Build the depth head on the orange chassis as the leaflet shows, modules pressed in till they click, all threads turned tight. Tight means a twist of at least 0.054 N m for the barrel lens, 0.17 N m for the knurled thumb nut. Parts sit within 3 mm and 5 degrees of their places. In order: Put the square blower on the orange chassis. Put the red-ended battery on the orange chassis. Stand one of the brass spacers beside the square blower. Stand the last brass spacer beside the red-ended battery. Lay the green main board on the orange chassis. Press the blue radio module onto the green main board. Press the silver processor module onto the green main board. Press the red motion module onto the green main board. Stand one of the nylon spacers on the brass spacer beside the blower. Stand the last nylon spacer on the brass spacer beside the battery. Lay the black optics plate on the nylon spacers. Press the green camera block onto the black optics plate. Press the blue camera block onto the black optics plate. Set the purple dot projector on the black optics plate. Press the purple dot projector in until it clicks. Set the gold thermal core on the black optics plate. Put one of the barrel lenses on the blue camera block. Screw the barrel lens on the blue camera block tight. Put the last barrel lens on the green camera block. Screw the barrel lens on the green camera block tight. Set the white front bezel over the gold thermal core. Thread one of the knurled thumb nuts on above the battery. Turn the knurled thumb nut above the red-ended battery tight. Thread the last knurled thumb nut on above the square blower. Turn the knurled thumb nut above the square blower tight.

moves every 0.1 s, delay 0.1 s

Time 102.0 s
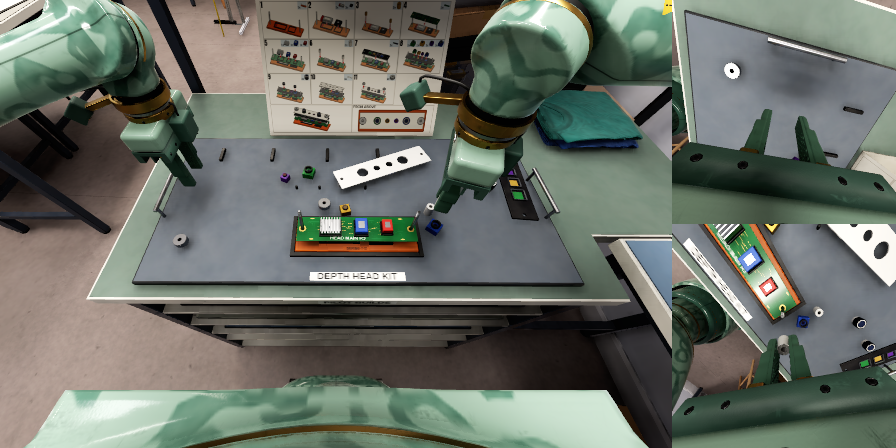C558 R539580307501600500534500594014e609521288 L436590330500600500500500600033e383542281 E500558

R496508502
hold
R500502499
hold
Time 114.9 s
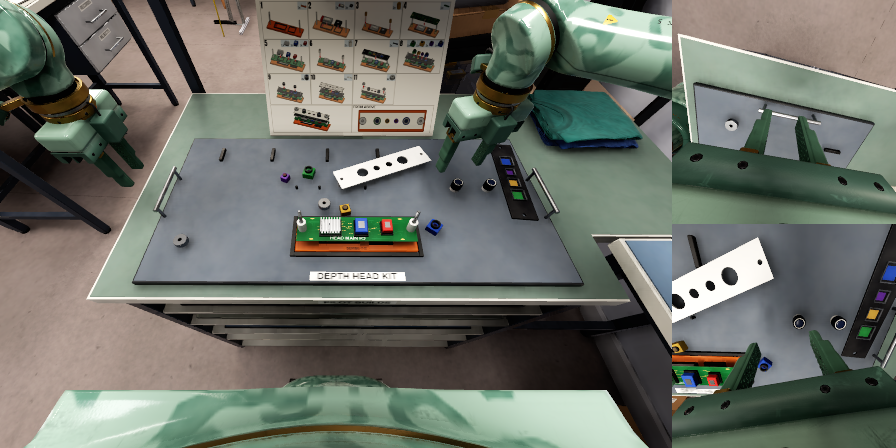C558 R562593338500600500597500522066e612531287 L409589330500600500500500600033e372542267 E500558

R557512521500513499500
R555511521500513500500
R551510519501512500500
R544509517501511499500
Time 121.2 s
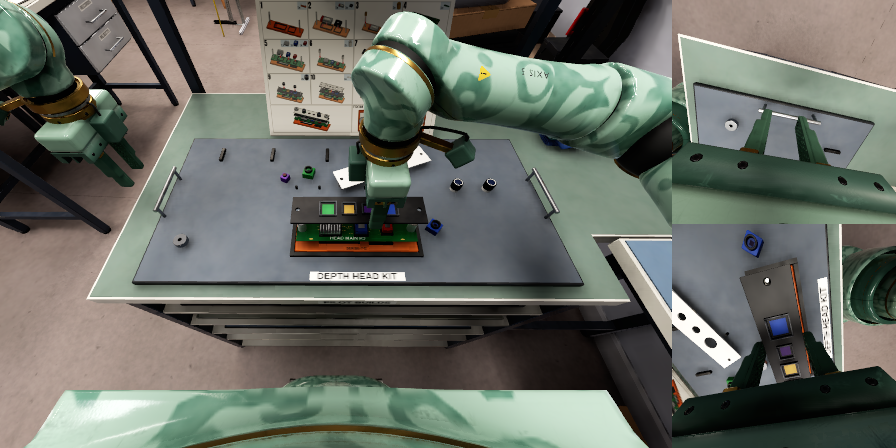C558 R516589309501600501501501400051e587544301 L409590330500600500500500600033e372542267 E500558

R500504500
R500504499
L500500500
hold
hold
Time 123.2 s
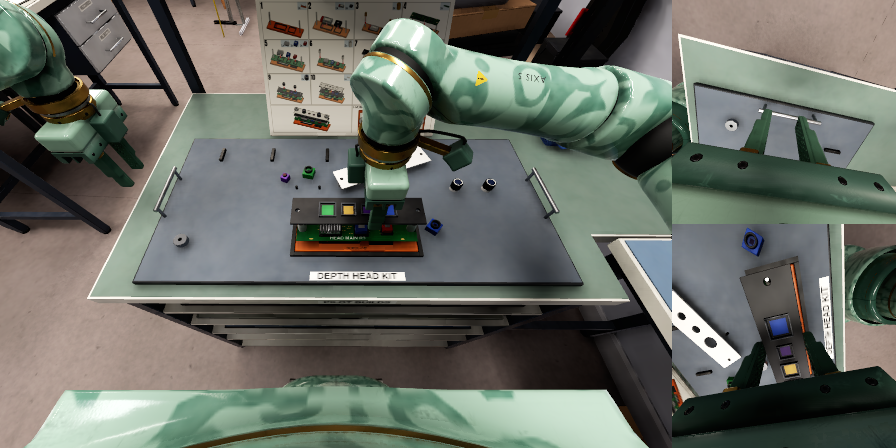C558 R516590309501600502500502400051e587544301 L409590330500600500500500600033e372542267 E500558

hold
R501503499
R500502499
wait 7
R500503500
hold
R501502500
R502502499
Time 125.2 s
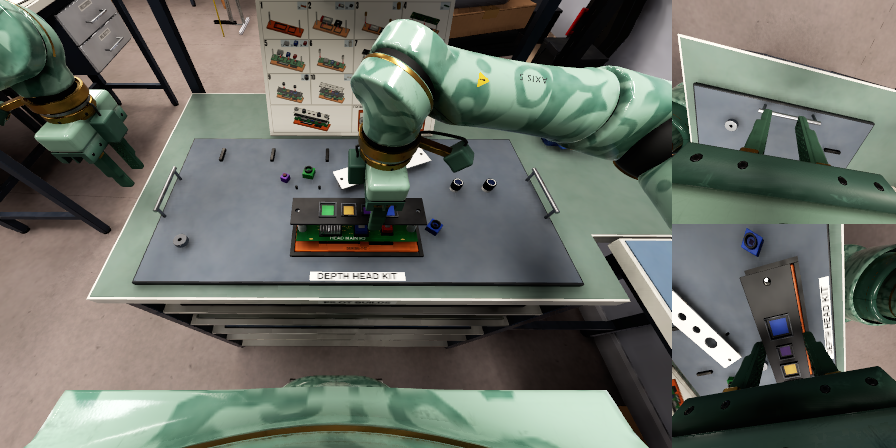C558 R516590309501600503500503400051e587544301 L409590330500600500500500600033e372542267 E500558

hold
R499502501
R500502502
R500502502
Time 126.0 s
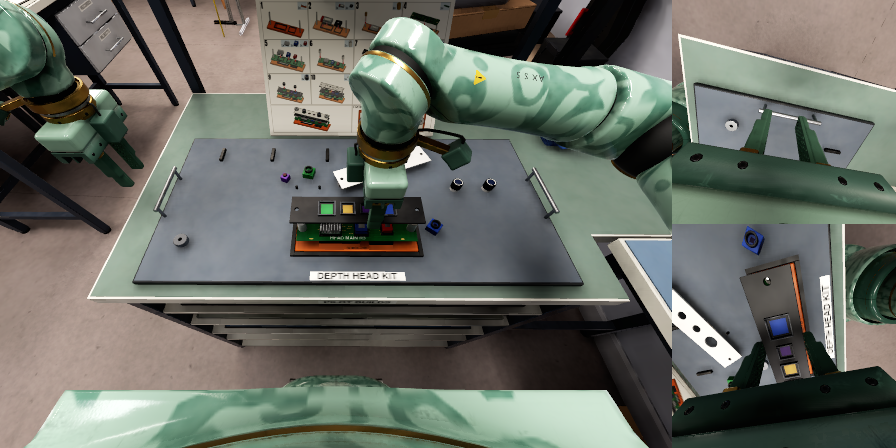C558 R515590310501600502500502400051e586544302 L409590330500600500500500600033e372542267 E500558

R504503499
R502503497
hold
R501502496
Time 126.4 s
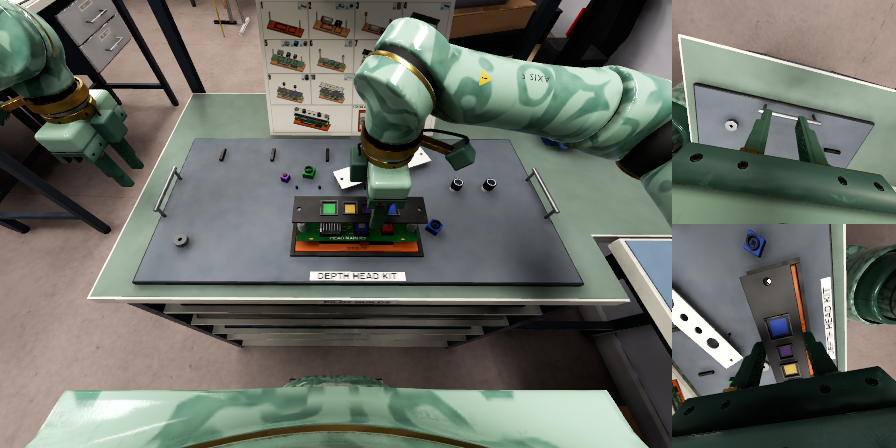C558 R516590310501600503500503400051e587544301 L409590330500600500500500600033e372542267 E500558

R500499499
R500500500500501500500
R500502500
R500503499500501500500
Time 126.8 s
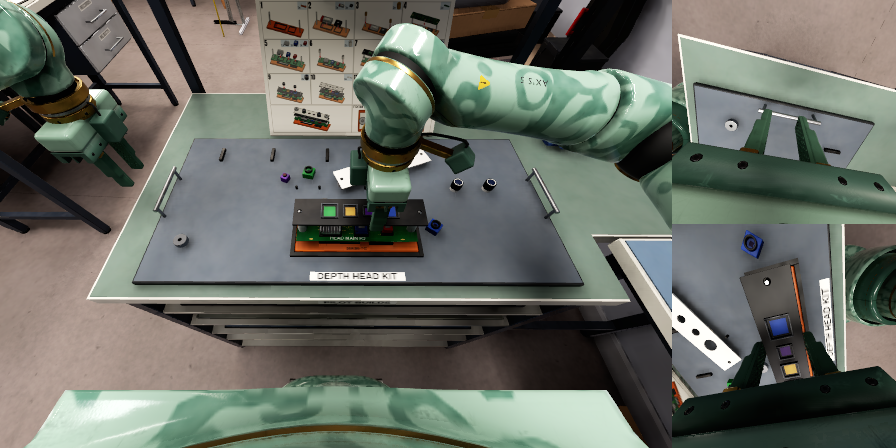C558 R517591309501600502499502400051e587545301 L409589330500600500500500600033e372542267 E500558

R500503499500502500500
R500503499
R500503500
R500502500
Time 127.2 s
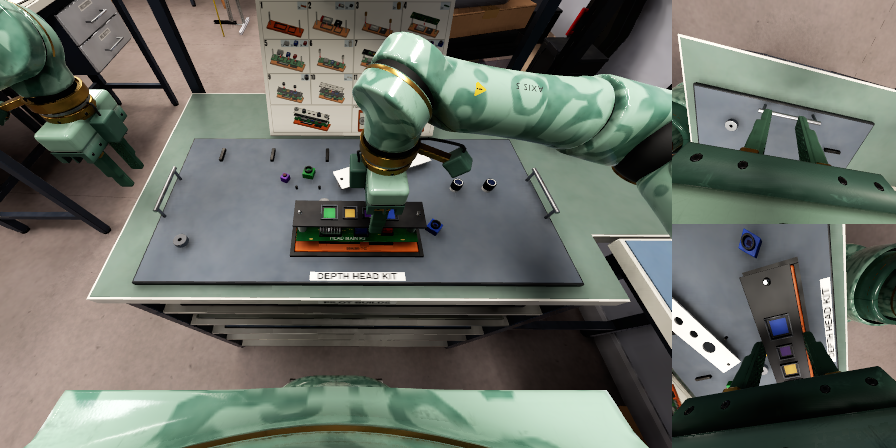C558 R516592309501600502499502400051e587546301 L409590330500600500500500600033e372542267 E500558

R500502500
R500502500500500500500
R500502500
R500502500500500500500
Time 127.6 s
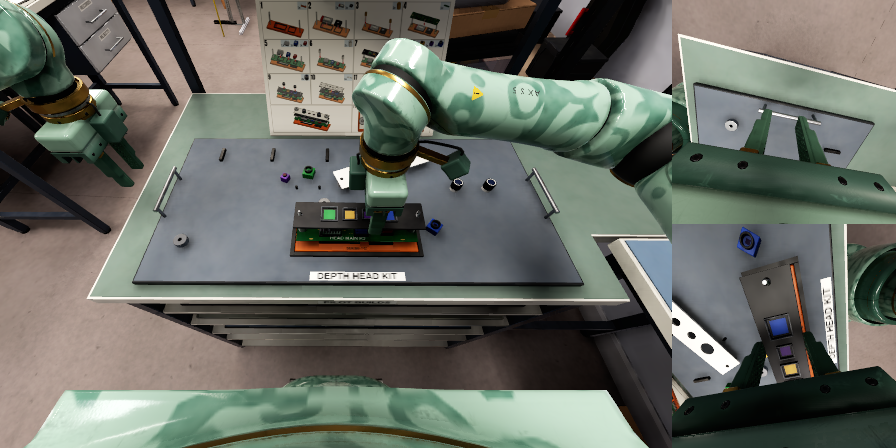C558 R516594309501600502499502400051e587546301 L409590330500600500500500600033e372542267 E500558

R500502499
R500502499500500501500
R500502500
R500502500
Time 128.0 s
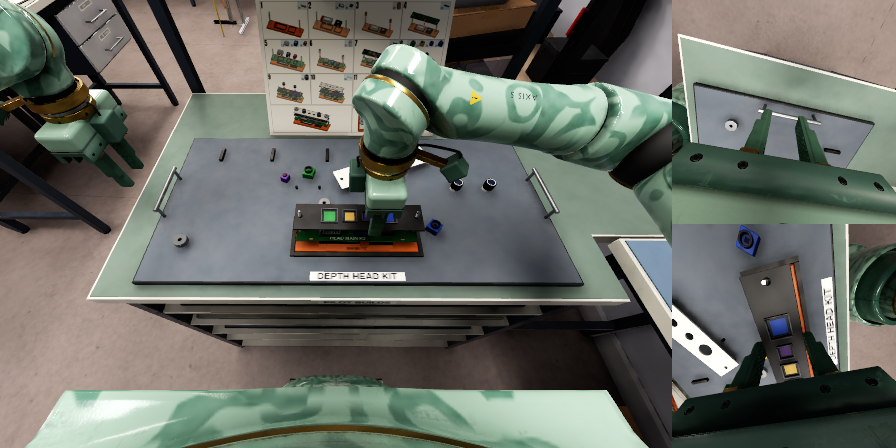C558 R516595309501600502499502400051e588547300 L409590330500600500500500600033e372542267 E500558

R500503499500501500500
R500503499500502500500
R500502500
R500503500
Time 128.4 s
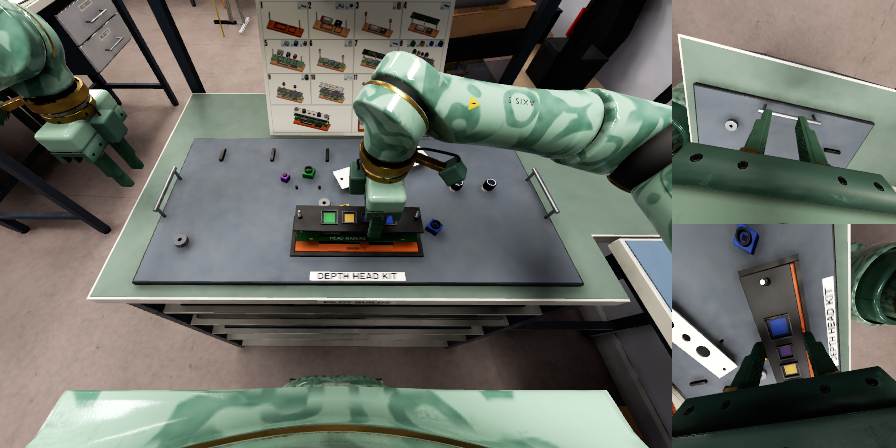C558 R516596309500600502499502400051e588548300 L409590330500600500500500600033e372542267 E500558

R500503500
R501502500500501500500
R500502500
R500502500500500500500
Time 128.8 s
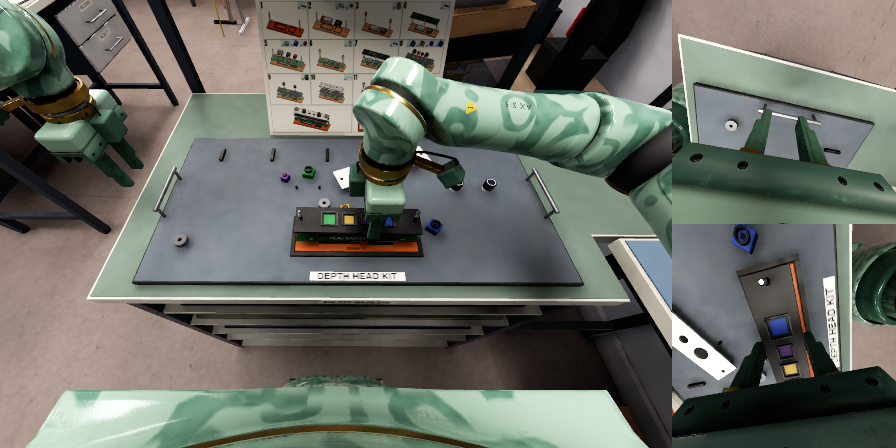C558 R516598309500600501499501400051e588549300 L409590330500600500500500600033e372542267 E500558

R500502500
R500503499
hold
R500504499
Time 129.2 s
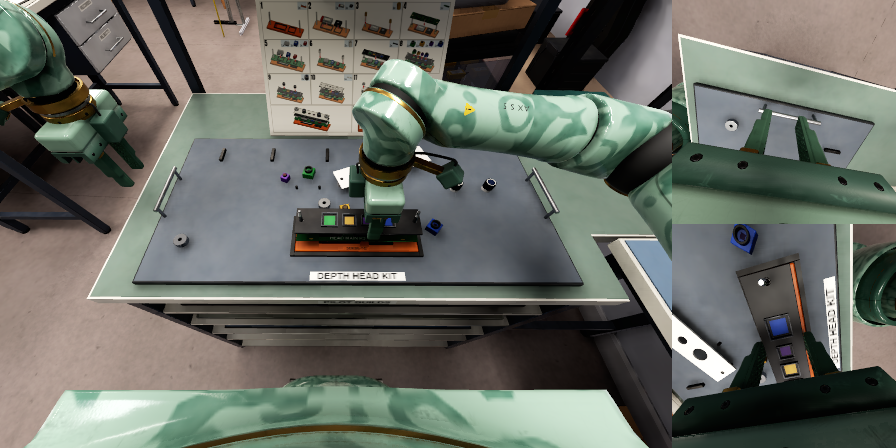C558 R516598309501600501499501400051e588550300 L409590330500600500500500600033e372542267 E500558

R500504499499501500500
R500503499
hold
hold
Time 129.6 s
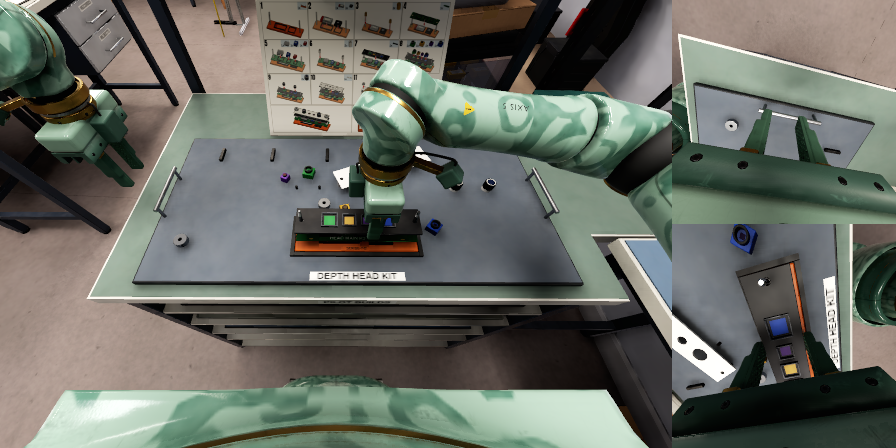C558 R516598309500600501499501400051e588550300 L409590330500600500500500600033e372542267 E500558

R500499500500500500500
hold
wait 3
R500500499500500500510
hold
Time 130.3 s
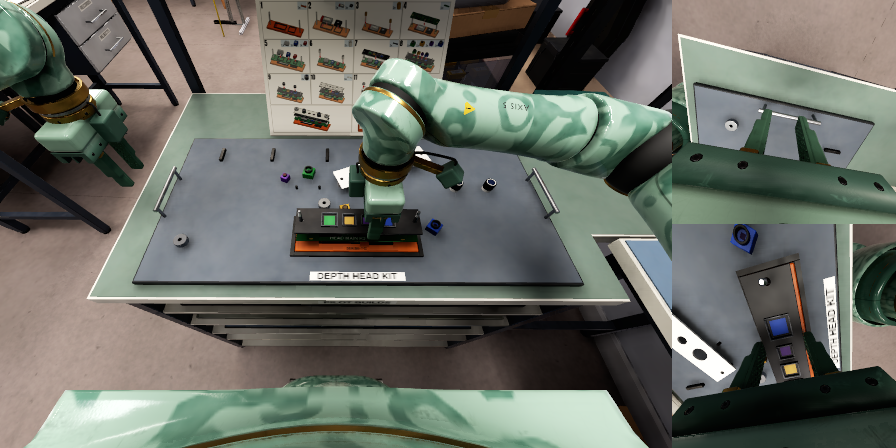C558 R516598309501600501499501400051e587549300 L409589330500600500500500600033e372542267 E500558

hold
hold
R502486500500498500500 L512501502500501500505
R507473502500495500489 L526502506500502500500
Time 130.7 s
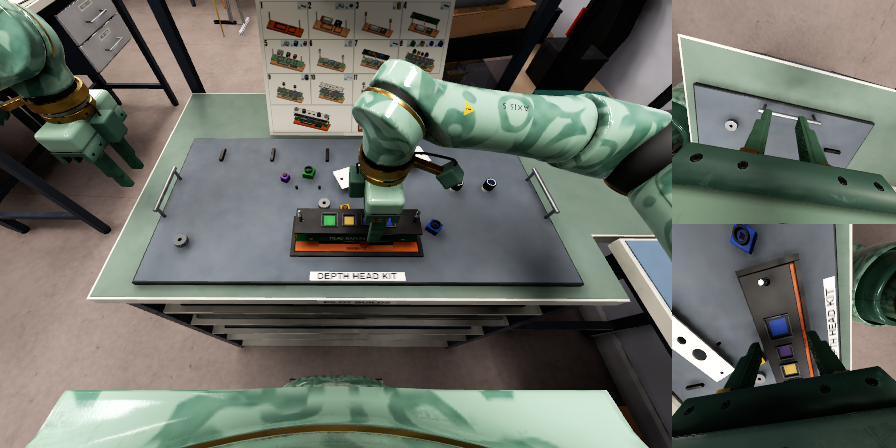C558 R516598309501600501499501400061e587550300 L409590330500600500500500600033e372542267 E500558

R521473505500484500500 L540502510500503500500
R534480509500473500500 L549502512500504500500
R541488511500468500500 L554502513500505500500
R544494512500465500500 L556503514500505500500
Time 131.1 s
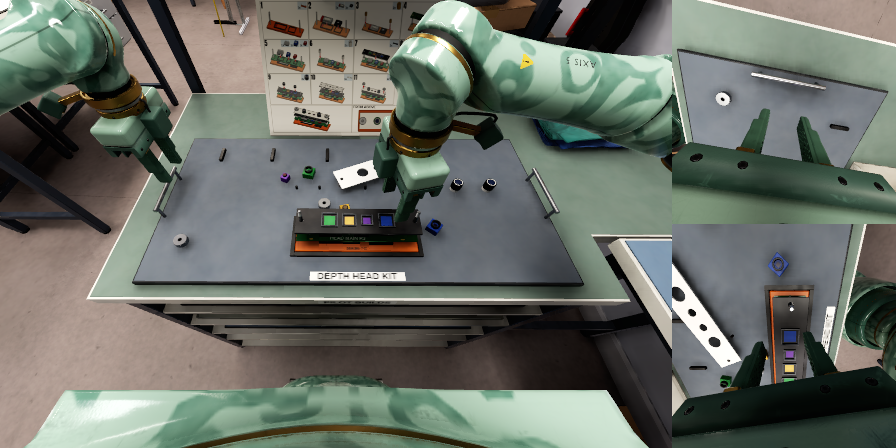C558 R527587312500600501528501404050e595541298 L427591334500600500506500600038e379543277 E500558

R544497512500464500500 L556505514501505499500
R544499512500465500500 L556507514501505499500
R543500512500465500500 L555510514501505499500
R543501513500465500500 L555512514501505499500
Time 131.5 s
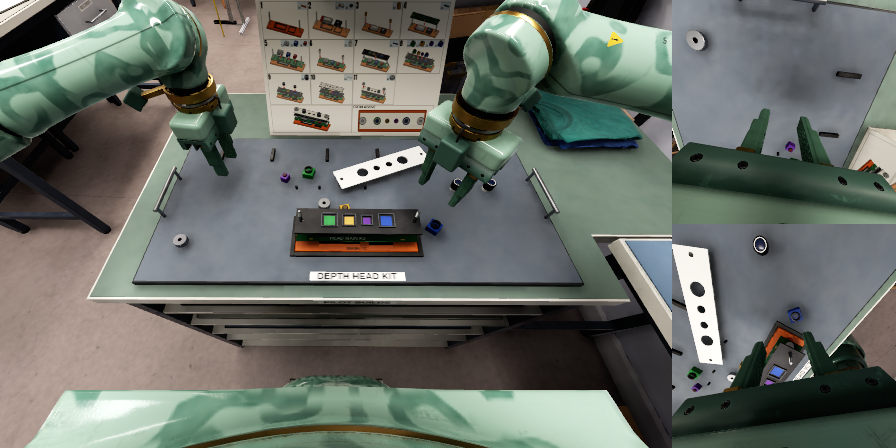C558 R546587318500600500572501431050e610535289 L452594340501600500513500599038e394545291 E500558

R543502513501465500500 L555514513501505500500
R543503512501465500500 L553514513501505500500
R543503512501465499500 L547512511501504499500
R542503512501465499500 L540511510501503499500
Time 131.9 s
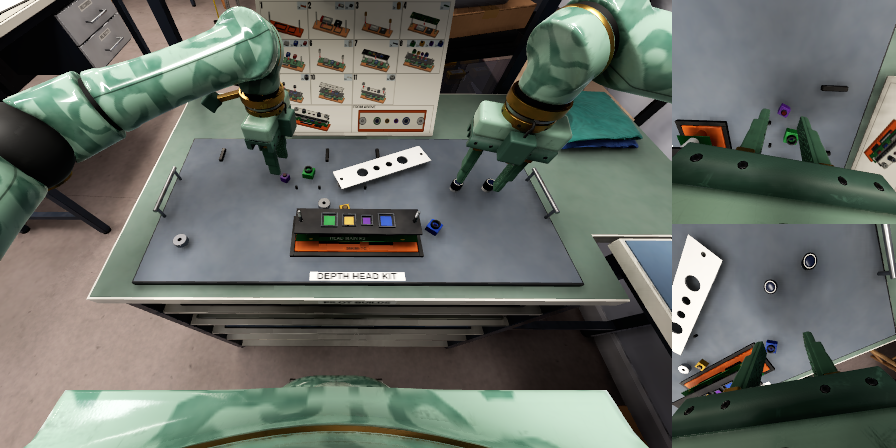C558 R565588323499600500597501477050e620532278 L475599346501600499521500598038e414548301 E500558

R539503511500467500500 L529508508501502499500
R535502510500471500500 L520505505500502499500
R525501507501479499500 L509502502
R516501504501486499500 L503501500501500500500
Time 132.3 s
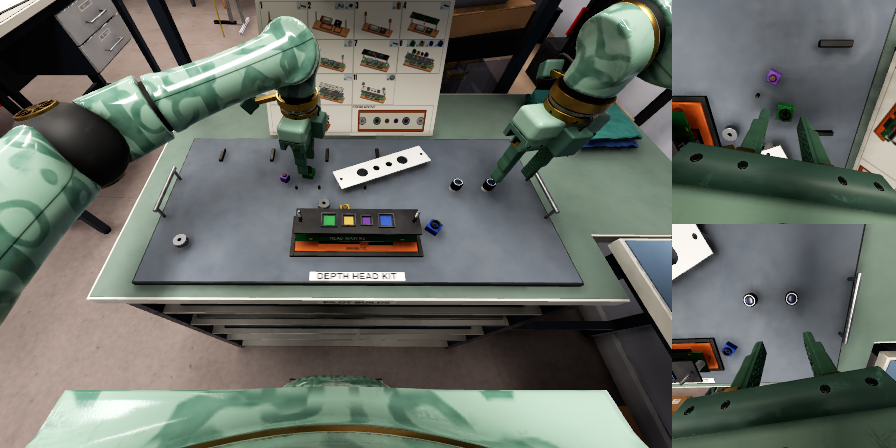C558 R581589328499600500597501523050e625531272 L487603348502600499524501597038e428550304 E500558

R508500502501493500500 L499500500
hold
hold
hold
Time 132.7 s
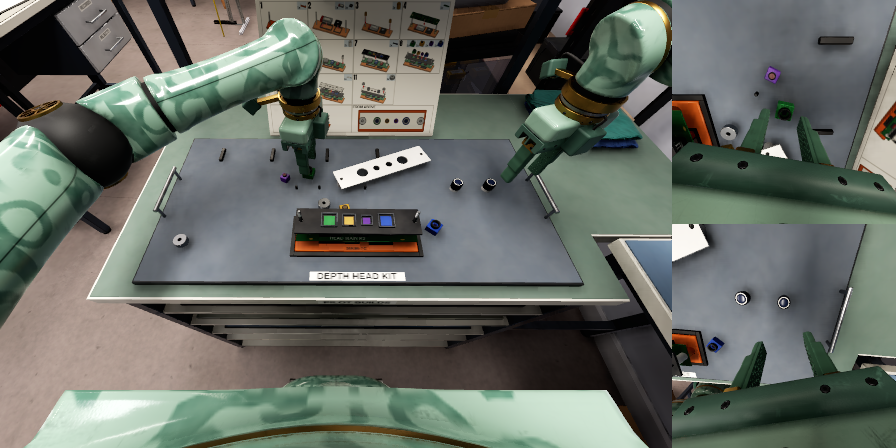C558 R584590329500600500595500532050e627531270 L487603349501600500523500597038e429550304 E500558

L499507500
L499514500
L500516500
L500512500
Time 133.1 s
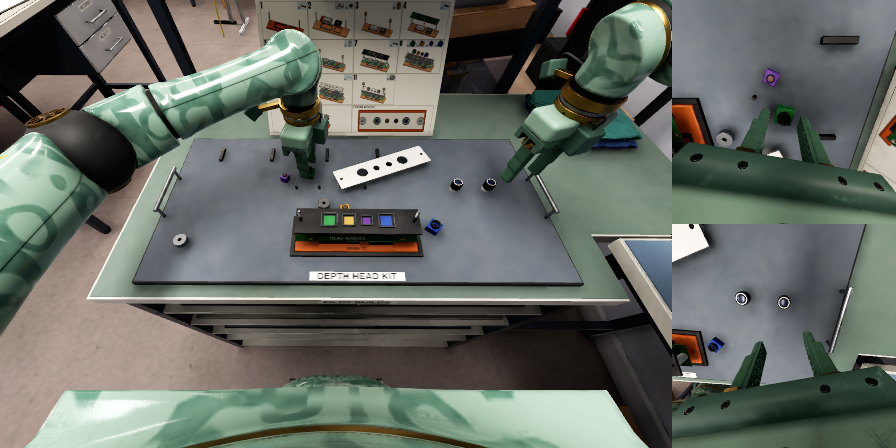C558 R584590329500600500595500531050e627531270 L487607349501600500523500597038e429552303 E500558

L500506499
L500502499
hold
L500500499500500500462
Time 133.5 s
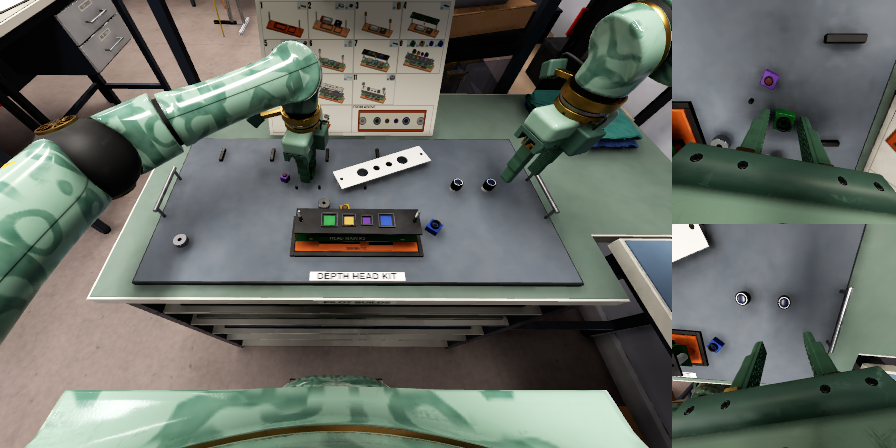C558 R584590329500600500595500531050e627531270 L487609349501600500523500597038e429554303 E500558

hold
hold
hold
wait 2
L501485497
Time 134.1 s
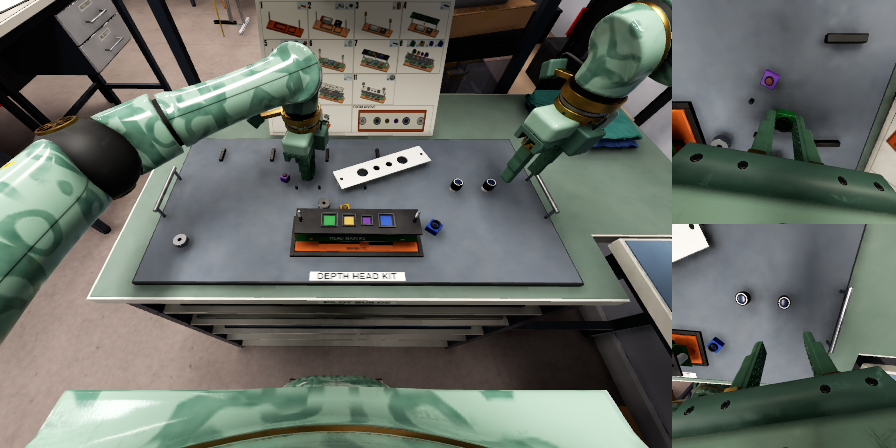C558 R584590329500600500595500531050e627531270 L487610349501600500523500597023e429554303 E500558

L503472491500499500500
L507469474500496500500
L512472457499493500500
L516473448499491500500
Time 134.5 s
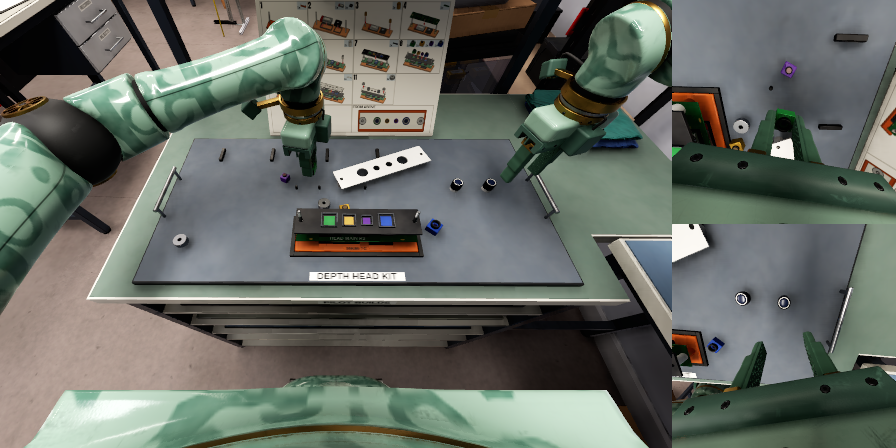C558 R584590329500600500595500531050e627531270 L489599341502600501519499598023e426549304 E500558

L517476446498491500500
L515482449498492500500
L513489454498493500500
L511494461499494500500e504492501
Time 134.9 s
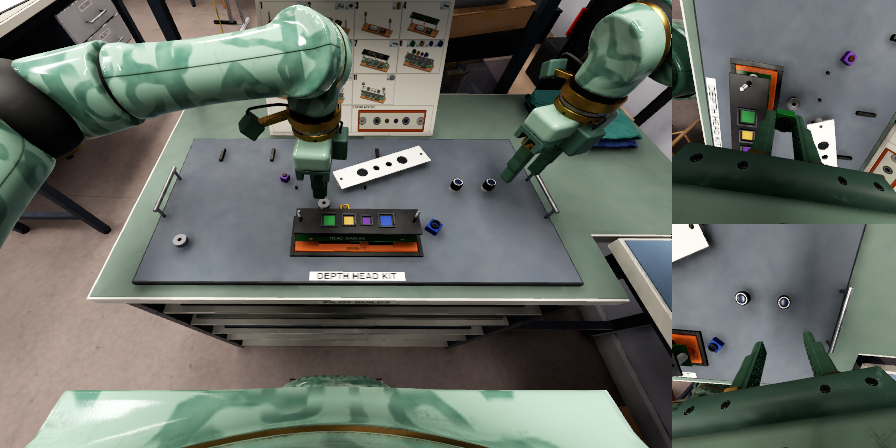C558 R584590329500600500595500531050e626531270 L495590319502600500507500600023e423540304 E500558

L509498469499495500500
L506503482499497500500
L502507494
L500506499
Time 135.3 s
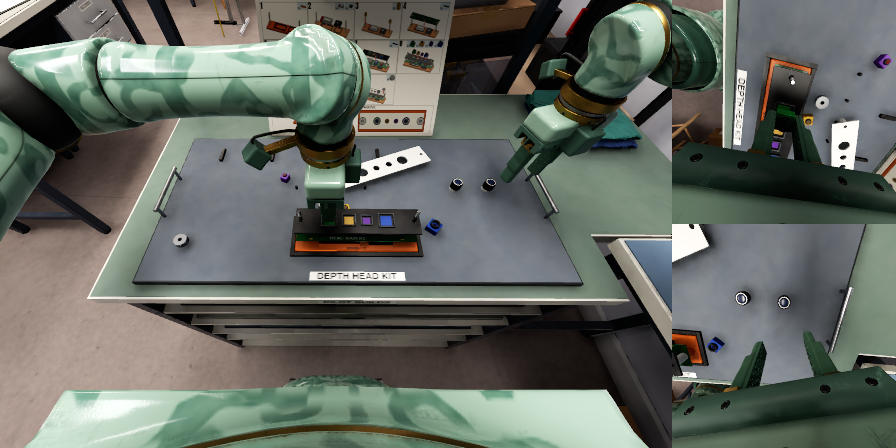C558 R584590329500600500595500531050e626531270 L499590309501600499501501600023e425537305 E500558

hold
hold
hold
L501502499
L501504499
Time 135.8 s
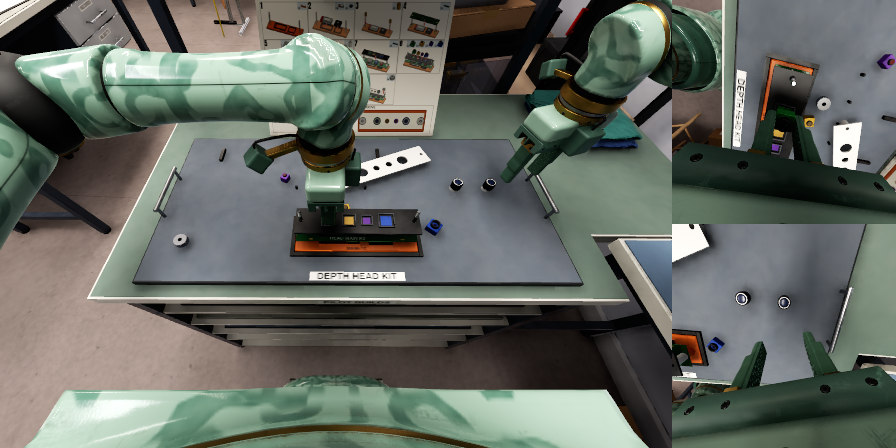C558 R584590329500600500595500531050e627531270 L498592309502600499501501600023e425539305 E500558

L501505499501500499500
L500505500
L499505500
L500504499
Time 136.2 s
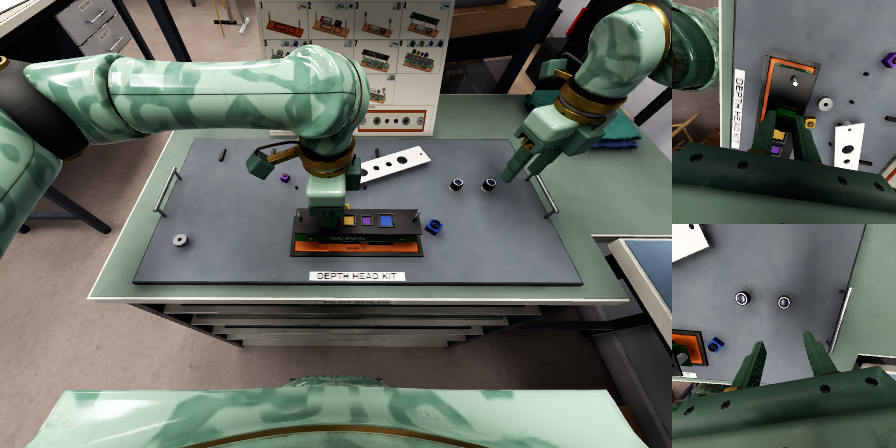C558 R584590329500600500595500531050e627531270 L499594309502600500501500600023e425540304 E500558

L500502499
hold
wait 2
L500503500
L500506500
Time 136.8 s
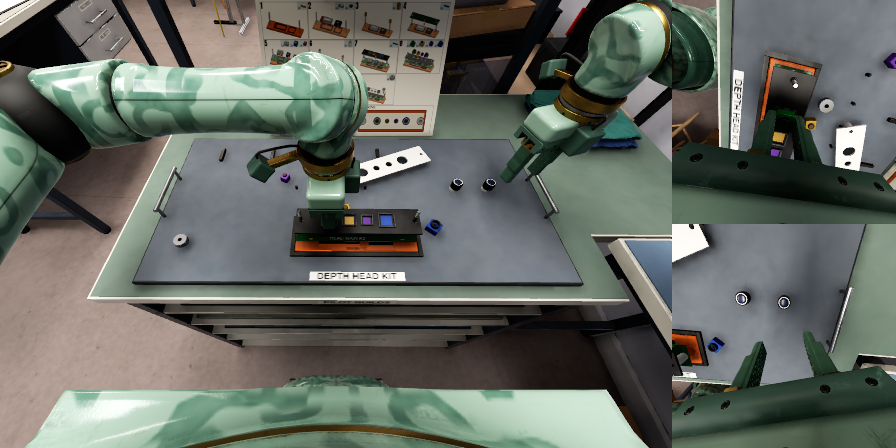C558 R584590329500600500595500531050e627531270 L499595309502600500501500600023e425541304 E500558

L500508500
L499510500
hold
L499510500
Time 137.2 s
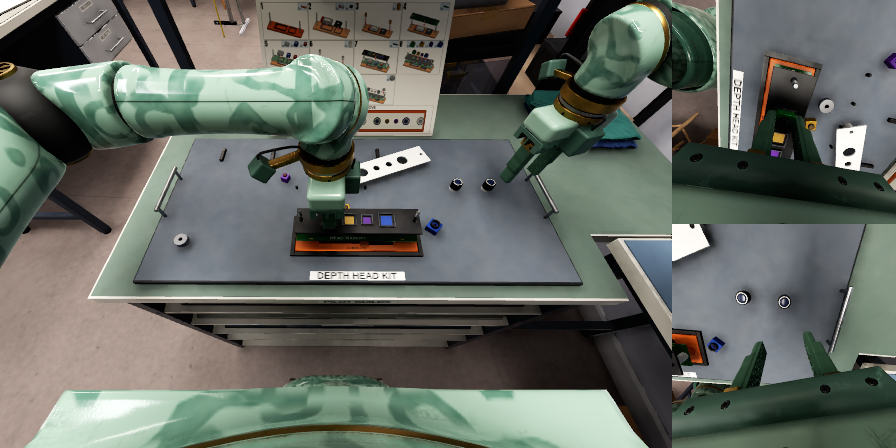C558 R584590329500600501595500531050e626531270 L499595309502600500501500600023e425542305 E500558

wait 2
L500505500
L499500500499500500510
hold
L500498499
hold
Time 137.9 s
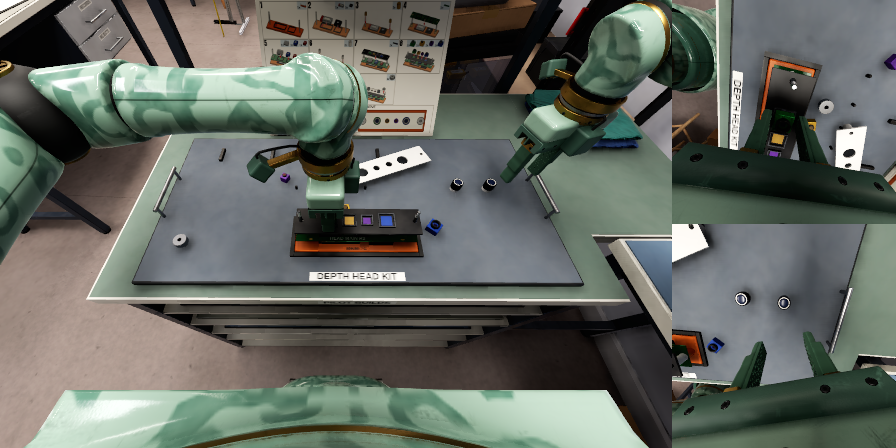C558 R584590329500600500595500531050e627531270 L499595309502600499501501600033e425541304 E500558

hold
hold
R489502495500495500488 L499487500
R477504489500490499500 L495474501
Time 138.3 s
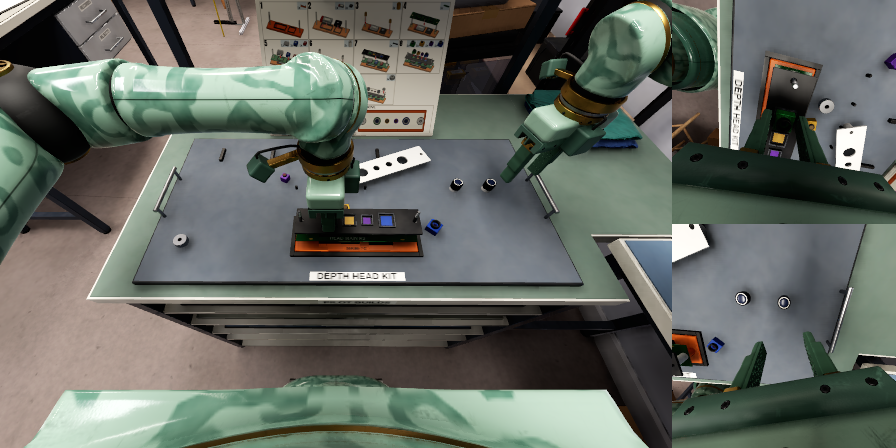C558 R584590329500600500595500531050e627531270 L499595309502600499501501600033e425541304 E500558

R465507484500485499500 L478474507
R458509480500481500500 L459484513500500501500e463493490
R452513478499479500500 L446491517e455501485
R453515479499479500500 L443496518
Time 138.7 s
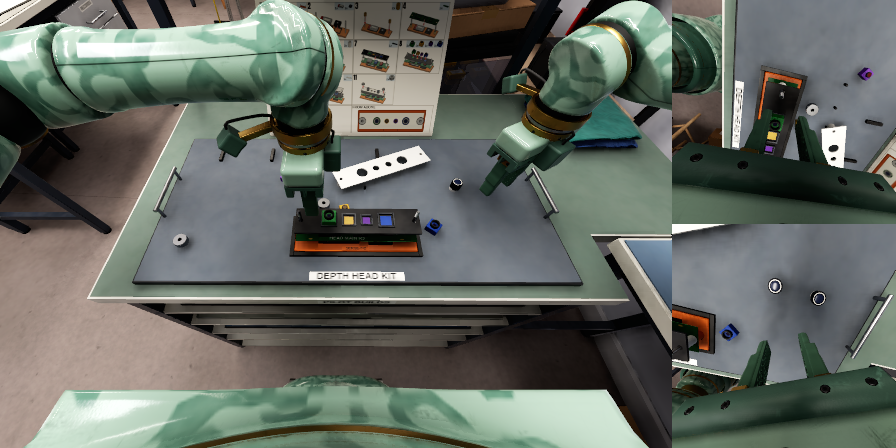C558 R572592324500600501588499547038e623532274 L492586311502600500501500600033e416535303 E500558

R458516481500481500500 L442499519
R465516484500484500500 L442502518
R477515489500490500500 L442505518
R488515494500495500500 L443508518500500502500
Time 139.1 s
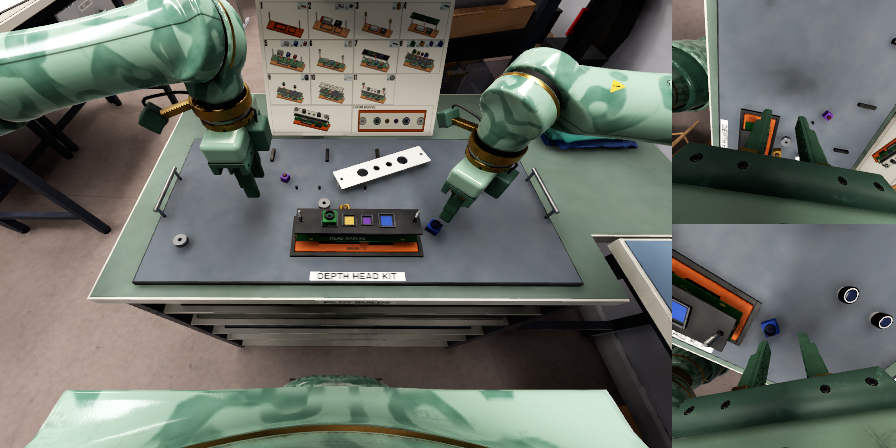C558 R552600315501600500568499573038e616534283 L465585320502600500501500600033e397537293 E500558

R496509497 L449508516
L457507514
L467505511
L478504506
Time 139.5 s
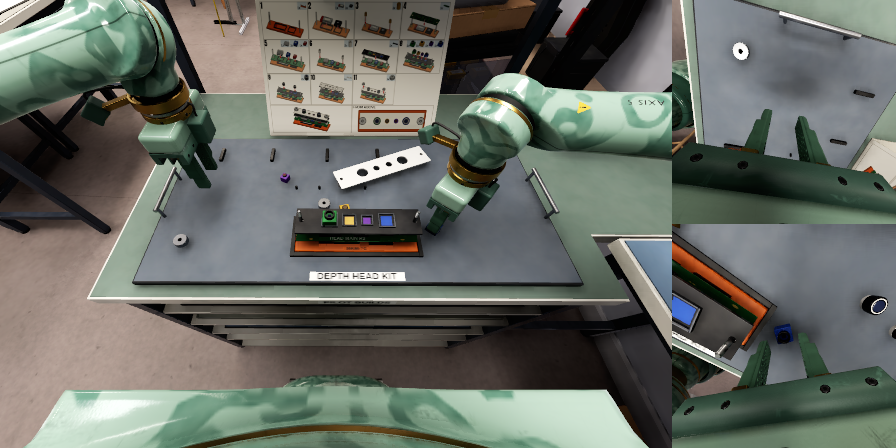C558 R549604313501600500565499576038e614536285 L442588328500600500501500600033e385540283 E500558

R500500500500499500500 L489501503
L497500501
hold
hold
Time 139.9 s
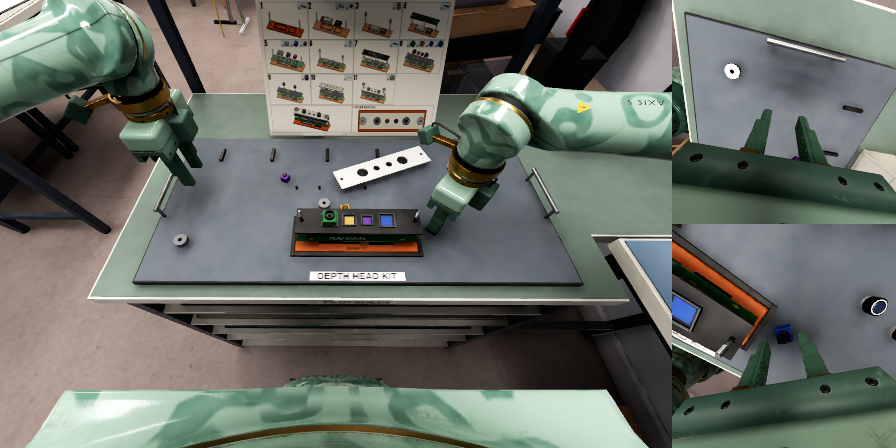C558 R549604313501600500564499576038e614536285 L436590330500600500501500600033e383541281 E500558

hold
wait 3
L501500499
hold
hold
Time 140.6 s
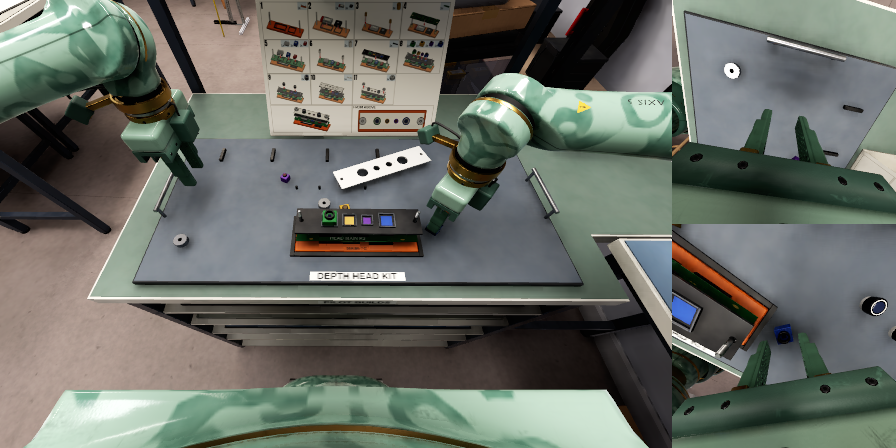C558 R549604313501600500564499576038e614536285 L437590330500600500501500600033e383541281 E500558

hold
R501507500
R501514500500500501500
R500515499
R500512499 L500499500
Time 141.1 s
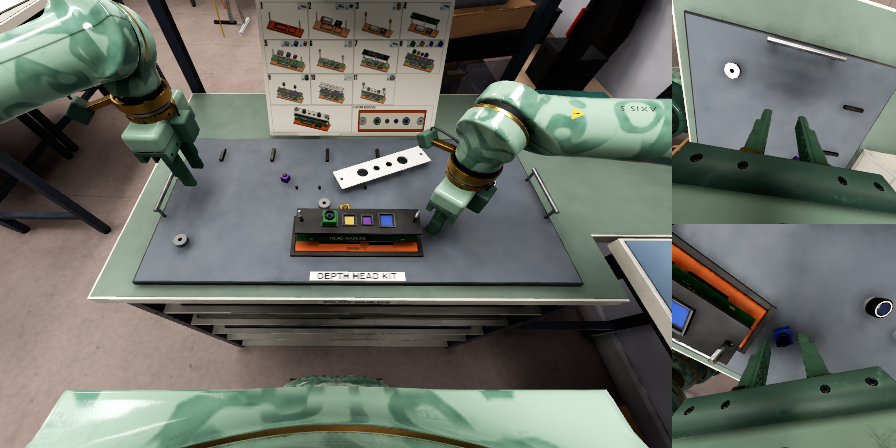C558 R549607313500600500564500577038e614538285 L437590330500600500501500600033e383541281 E500558

R500507499
hold
hold
R500499500500500500462
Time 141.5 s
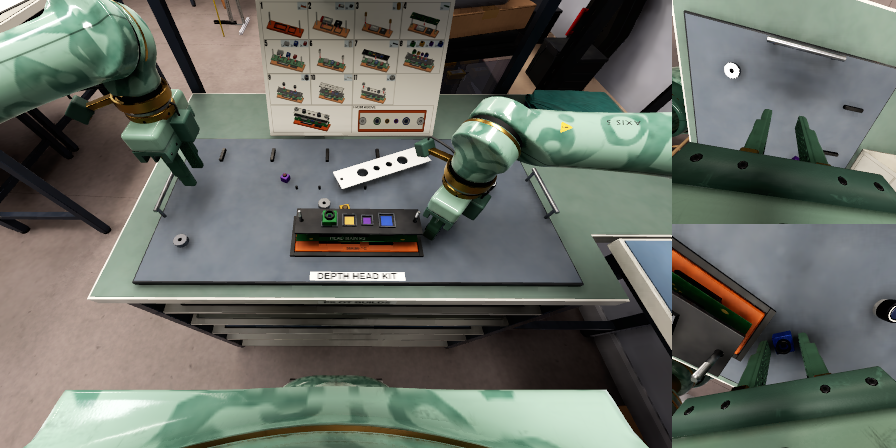C558 R549610313500600500564500577038e614540285 L437590330500600500501500600033e383541281 E500558

hold
hold
hold
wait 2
R500488499
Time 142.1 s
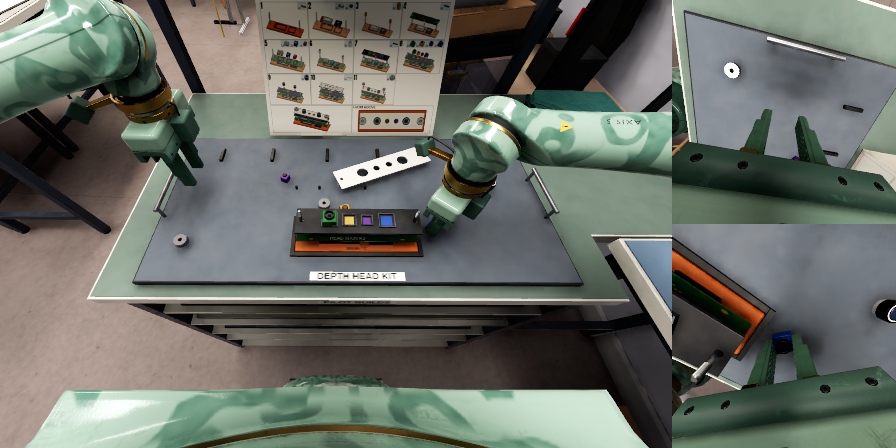C558 R549610313500600500564500577023e614540285 L437590330500600500501500600033e383541281 E500558

R498475499500499500500
R494463498500496500500e497477503
R490456498500492500500
R483456497500487500500
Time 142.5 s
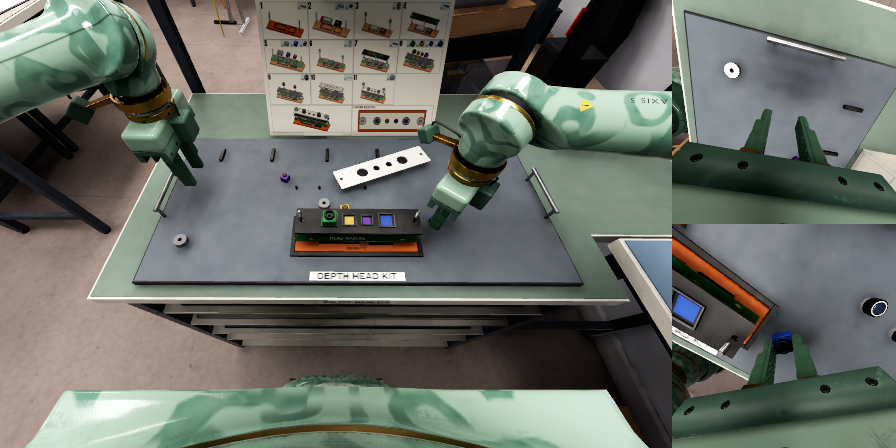C558 R548601313500600500562500578023e614534285 L437590330500600500501500600033e383541281 E500558

R477463495499483500500
R470478494499477499500
R465493494500473500500
R466505495500474500500
